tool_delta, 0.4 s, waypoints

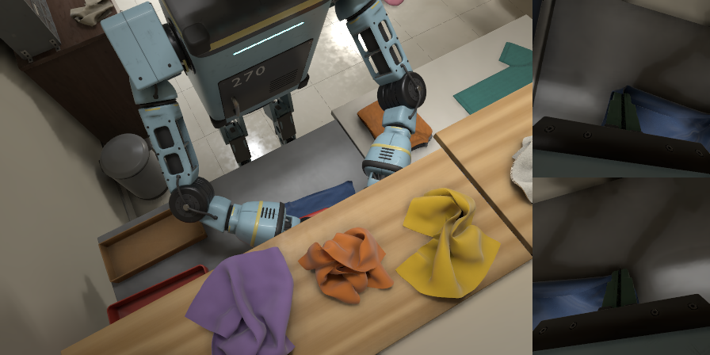R 103 1023 95, 20 90 -39, -88 -1 -47, 2. L 272 1013 183, 19 92 -34, -88 1 -47, 2. Base. Camera 1045, -5 93 37, 100 6 0

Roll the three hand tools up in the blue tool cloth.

R500500500500500500501 L509502506500501500501 B500500500
